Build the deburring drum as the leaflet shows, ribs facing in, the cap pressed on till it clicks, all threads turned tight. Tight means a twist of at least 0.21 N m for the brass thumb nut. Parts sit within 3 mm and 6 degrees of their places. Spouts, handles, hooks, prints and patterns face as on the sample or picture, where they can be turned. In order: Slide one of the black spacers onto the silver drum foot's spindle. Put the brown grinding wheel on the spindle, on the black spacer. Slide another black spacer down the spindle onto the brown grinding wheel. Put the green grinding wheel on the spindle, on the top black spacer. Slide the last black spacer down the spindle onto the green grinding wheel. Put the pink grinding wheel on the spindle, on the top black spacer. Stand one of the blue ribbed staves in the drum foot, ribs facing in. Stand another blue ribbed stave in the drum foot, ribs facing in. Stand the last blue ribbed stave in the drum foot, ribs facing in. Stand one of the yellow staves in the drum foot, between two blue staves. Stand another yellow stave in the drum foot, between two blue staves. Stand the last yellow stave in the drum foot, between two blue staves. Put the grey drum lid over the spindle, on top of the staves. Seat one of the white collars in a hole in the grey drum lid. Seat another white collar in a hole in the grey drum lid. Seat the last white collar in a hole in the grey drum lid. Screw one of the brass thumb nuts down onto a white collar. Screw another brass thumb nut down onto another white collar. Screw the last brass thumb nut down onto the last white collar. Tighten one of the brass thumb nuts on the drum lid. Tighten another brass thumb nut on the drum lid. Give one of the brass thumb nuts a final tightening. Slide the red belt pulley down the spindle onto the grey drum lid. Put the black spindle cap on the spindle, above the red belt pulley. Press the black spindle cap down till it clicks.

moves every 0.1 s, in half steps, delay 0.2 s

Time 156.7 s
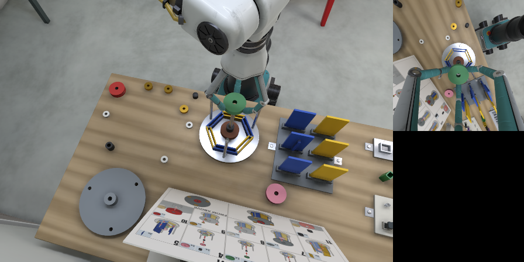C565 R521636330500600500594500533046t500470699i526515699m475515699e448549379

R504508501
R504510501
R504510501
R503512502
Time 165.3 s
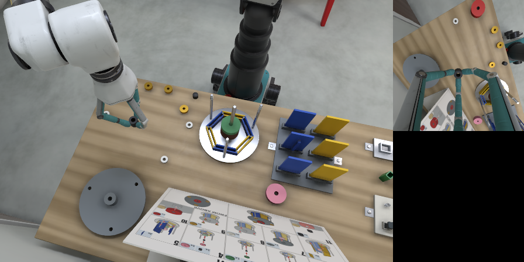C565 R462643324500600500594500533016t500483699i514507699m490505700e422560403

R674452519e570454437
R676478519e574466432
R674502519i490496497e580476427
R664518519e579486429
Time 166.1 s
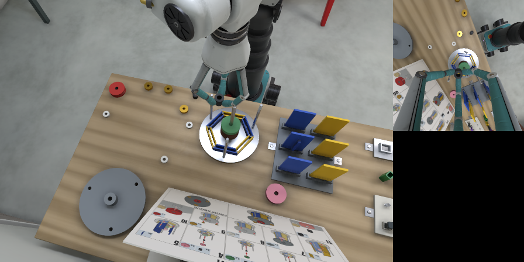C565 R514630329499600500594500533016t500483699i513508699m490506700e445546383

hold
hold
hold
R504500501
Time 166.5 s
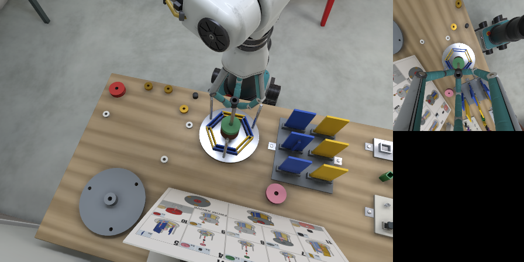C565 R521634330500600500594500533016t500483699i513508699m490506700e449547379

R507502500
R508506499
R508508499
R506512499
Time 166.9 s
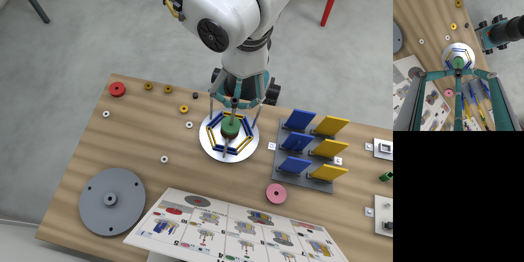C565 R521635330500600500594500533016t500483699i513508699m490506700e449547379

R504512501
R502514501
R503510502
hold
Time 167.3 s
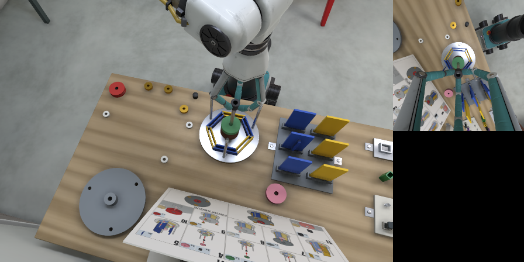C565 R522637329500600500594500533016t500483699i513508699m490506700e449548378

R503502502
hold
Ri491494496
hold
R502500501
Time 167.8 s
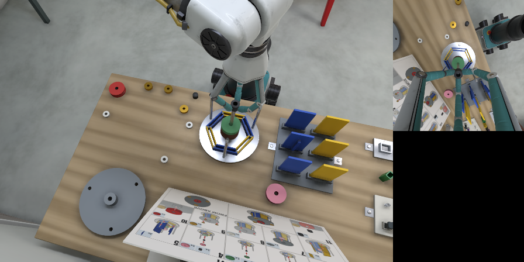C565 R522638329500600500594500533016t500483699i513508699m490506700e449549378

R502510501
R502524501
R502550501
R503572500i491495497
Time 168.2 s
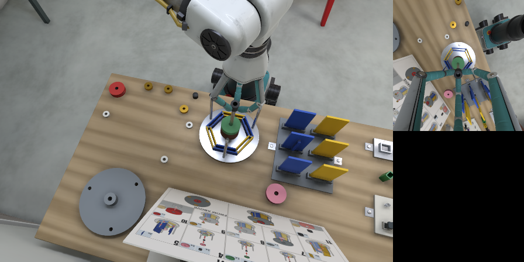C565 R522638329500600500594500533016t500483699i513507699m490505700e449549378

R504588501
R503592502
R503578502
R503556502
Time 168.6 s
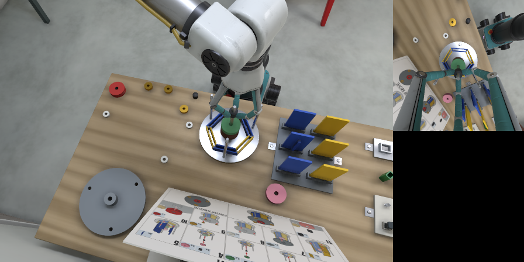C565 R522648329500600500594500533016t500483699i513507699m490505700e449553375

R502534501
R502518501
R502508501
hold
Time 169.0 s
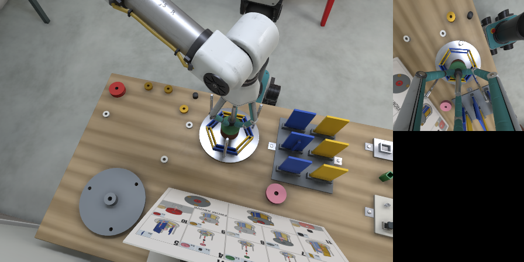C565 R522660330500600500594500533016t500483699i513507699m490505700e449559373

hold
hold
Rt500504498i493497498m507497497
R503494500t500501499i498499499m502499499
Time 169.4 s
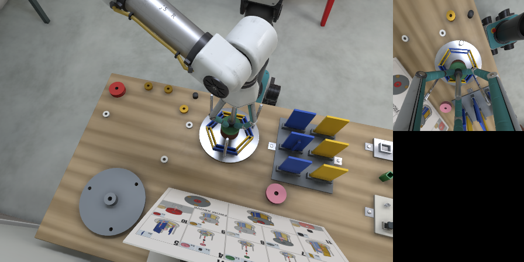C565 R522661329500600500594500533016t500483699i513507699m490505700e449559372

R504482501t500499500i501500500m499500500
R508462499i501500500m499501500
R527430490500496500500t500498500i501501500m499501500e518466503
R549402476500494500500t500498500i502501500m498501500
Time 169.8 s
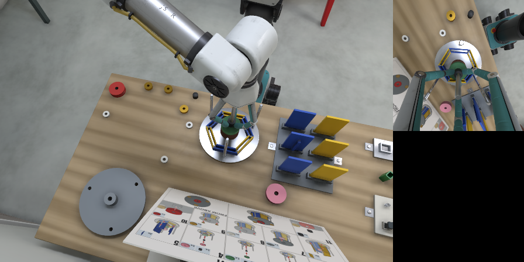C565 R522660329500600500594500533018t500482699i515508699m489506700e449559373

R576386456500488500500t500494500i505503500m494503500
R596392439500484500500t500489501i509506500m487508500
R604432417500480500500t500485501i512508500m484509500
R601484401500480500500t500484500i514508500m484510500
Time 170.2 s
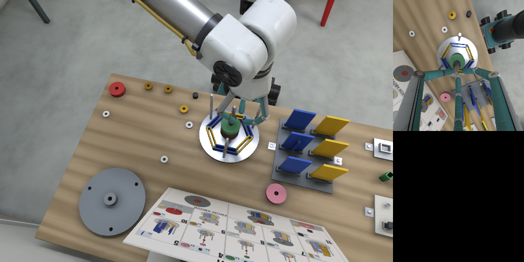C565 R527647326501600500593499536026t500478699i517510699m486508700e454553372

R587542390500480500500i511506500m489507500
R568586386499480502500t500496500
R549610385497480500500
R534622384497482500500
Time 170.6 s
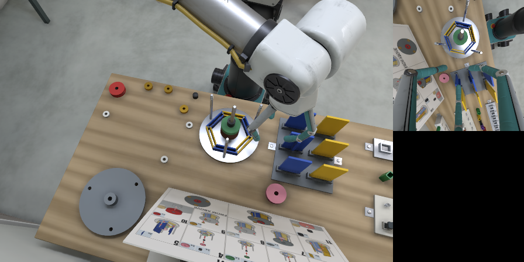C565 R543641311500600501589499546066t500459699i533519699m467519700e472555363

R522624395497484500500
R510620414497488500500
R504596444
R501566471
